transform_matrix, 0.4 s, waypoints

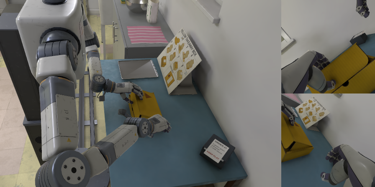R 420 -228 983, 21 15 -97, 78 57 26, 39, tips 15 20 125, 21 74 125, 4 74 125, -12 75 122, -28 77 109. L 374 41 920, 61 -7 -79, -78 11 -61, 45, tips 15 -17 124, 21 -77 125, 4 -76 125, -12 -73 122, -27 -74 109. Base. Camera 196 -827 1761, 17 73 -67, 99 -15 8
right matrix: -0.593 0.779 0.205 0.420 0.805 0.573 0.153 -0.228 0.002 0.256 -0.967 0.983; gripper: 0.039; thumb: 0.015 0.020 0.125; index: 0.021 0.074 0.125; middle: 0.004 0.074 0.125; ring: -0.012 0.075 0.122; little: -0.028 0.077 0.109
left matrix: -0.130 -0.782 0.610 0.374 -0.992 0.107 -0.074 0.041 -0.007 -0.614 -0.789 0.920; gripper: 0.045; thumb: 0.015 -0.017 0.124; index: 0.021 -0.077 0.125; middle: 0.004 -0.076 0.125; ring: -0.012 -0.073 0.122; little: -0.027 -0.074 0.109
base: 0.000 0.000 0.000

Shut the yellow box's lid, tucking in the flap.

left matrix: -0.130 -0.794 0.594 0.367 -0.992 0.107 -0.074 0.040 -0.005 -0.599 -0.801 0.909; gripper: 0.023; thumb: 0.015 -0.025 0.123; index: 0.021 -0.071 0.125; middle: 0.004 -0.071 0.125; ring: -0.012 -0.071 0.121; little: -0.027 -0.071 0.109
